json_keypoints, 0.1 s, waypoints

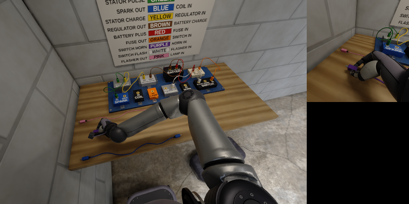R 465 179 32, 4 67 -74, 100 -6 -1, 4, tips 13 27 104, 13 50 105, 5 37 56, -8 34 50. Base. Head -14 52. Camera 124 -19 616, 60 -15 -78, -25 -97 0
{"arm": {"points": [460.3, 98.9, 120.9, 453.2, 179.9, 31.8, 476.8, 178.4, 31.7], "thumb": [13.1, 27.3, 104.2], "index": [13.3, 49.9, 105.3], "middle": [5.2, 37.2, 56.2], "ring": [-8.3, 34.3, 50.3]}, "base": [0.0, 0.0, 0.000], "head": [-0.248, 0.899]}

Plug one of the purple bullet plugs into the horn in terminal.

{"arm": {"points": [459.9, 98.6, 135.2, 454.5, 179.5, 46.1, 474.5, 178.2, 46.0], "thumb": [13.4, 33.3, 102.5], "index": [14.2, 44.2, 103.5], "middle": [5.1, 37.0, 56.1], "ring": [-8.3, 34.2, 50.2]}, "base": [-0.1, 0.1, 0.000]}
